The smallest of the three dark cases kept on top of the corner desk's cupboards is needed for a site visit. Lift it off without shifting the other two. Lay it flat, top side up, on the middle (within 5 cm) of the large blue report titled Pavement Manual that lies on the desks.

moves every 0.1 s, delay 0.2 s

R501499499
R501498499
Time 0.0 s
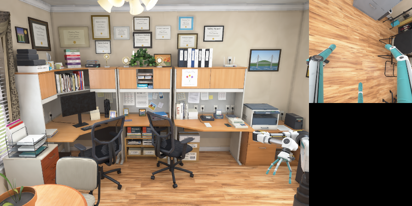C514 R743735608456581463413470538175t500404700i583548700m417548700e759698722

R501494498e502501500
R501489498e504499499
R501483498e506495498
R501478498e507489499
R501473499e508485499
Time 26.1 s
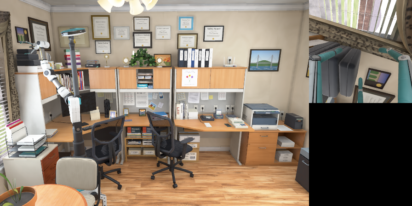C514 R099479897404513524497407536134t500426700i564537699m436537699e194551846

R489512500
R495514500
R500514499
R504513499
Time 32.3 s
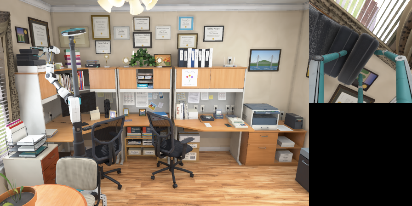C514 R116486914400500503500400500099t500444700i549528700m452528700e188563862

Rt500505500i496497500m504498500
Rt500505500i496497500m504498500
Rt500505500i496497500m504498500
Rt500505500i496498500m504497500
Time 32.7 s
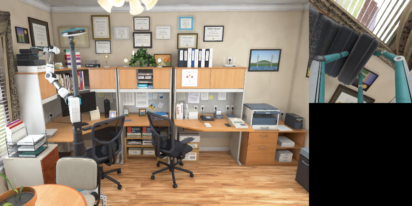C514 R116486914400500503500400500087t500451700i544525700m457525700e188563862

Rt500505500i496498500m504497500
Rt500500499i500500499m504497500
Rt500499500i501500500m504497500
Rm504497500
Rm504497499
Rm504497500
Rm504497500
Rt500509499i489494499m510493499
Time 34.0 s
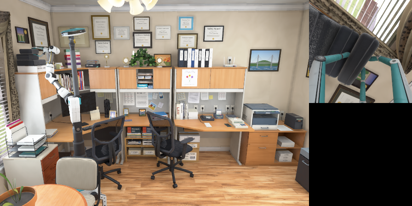C514 R115486914400500503500400500048t500455698i511521694m491521694e188563862

Ri486463489m516460487
R503497499i488462489m514460487
R503497499i489463490m513460488
R503494499i491462490m511459488
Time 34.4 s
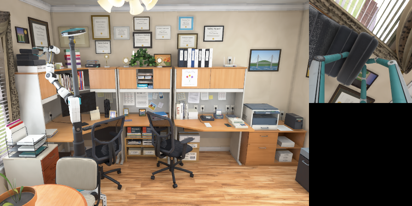C514 R116486914400500503500400500046t500453698i511518694m492518694e188562862

R503488499i492462490m509459488
R505481499t500557484i494462490m508459488
R509476499
R518475499m507465489
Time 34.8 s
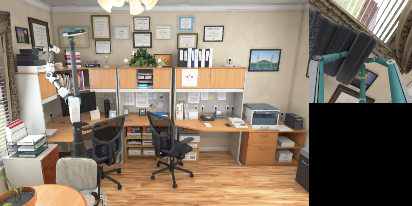C514 R115483914400500503500400500044t500446697i511512695m491512695e191559862

R530478499
R542483500i493472491m506469490
R552487501
R555490502
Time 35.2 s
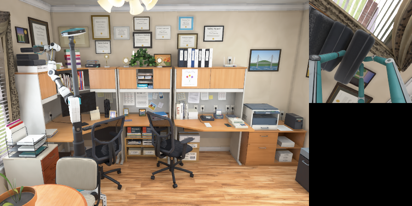C514 R122477915400501503499400500043t500442697i512508695m492508695e199553862

R553491502
R545493501
R534494500
R522495499
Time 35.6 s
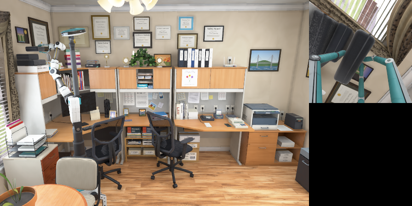C514 R138475916400500503500400500043t500442697i512508695m492508695e203550863

R512496499
hold
R504498499500499501500
hold
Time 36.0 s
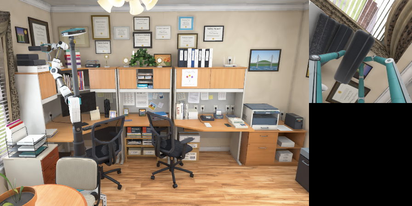C514 R143474916400500503500400500043t500442697i512508695m492508695e205549863

hold
R503498498
B494502495
B484506486
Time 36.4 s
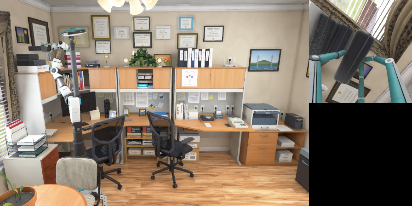C514 R143474916400500502500400500043t500442697i512508695m492508695e206549863

B472511476
B462516467
B452521459
B445524452
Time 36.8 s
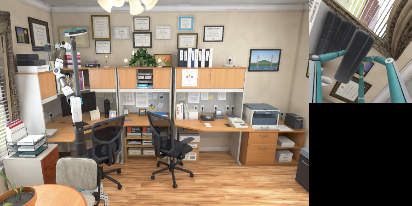C514 R160475927400501508499400501043t500442697i512508695m492508695e221548869

B440526447
B437528444
B436528444
B438527446
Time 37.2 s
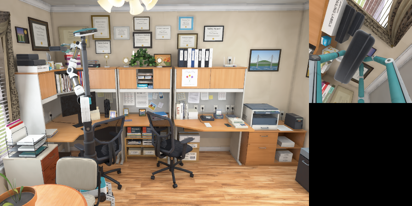C514 R209474944403500523500400500043t500442697i512508695m492508695e259548879

B442524449
B448522455
B457518462
B467514471
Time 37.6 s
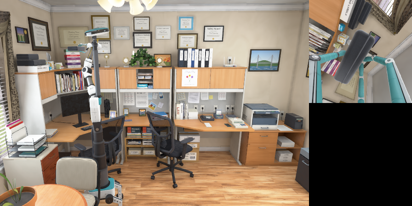C514 R260473955407500537500400500043t500442697i512508695m492508695e299548885

B478509480
B489504490
B493498491
B486493483
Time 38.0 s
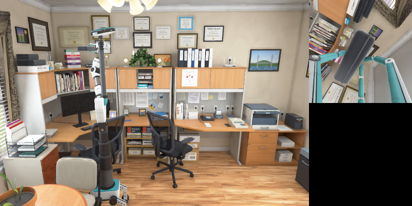C514 R282473957409500542500400500043t500442697i512508695m492508695e316549885

B472488469
B460485455
B450481443
B442480435
